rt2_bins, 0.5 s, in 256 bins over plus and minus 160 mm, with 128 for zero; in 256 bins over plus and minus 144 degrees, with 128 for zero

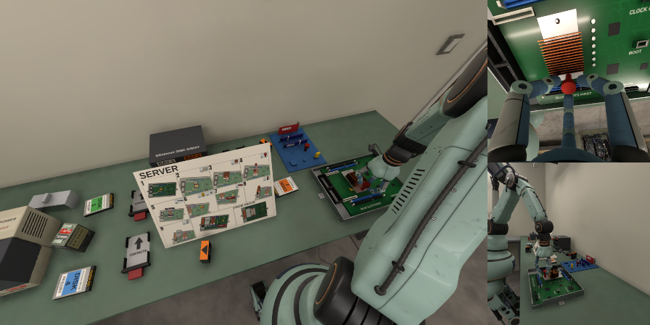R 270 -385 73, -1 0 -100, -64 -77 0, 31, tips 0 -23 146, 20 12 146, -21 12 147. Base. Camera 43 190 695, 59 -17 -79, -27 -96 0

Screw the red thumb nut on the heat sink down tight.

0 128 128 128 128 128 185 198 128 128 128 128 128 128 128 128 128 128 128 128
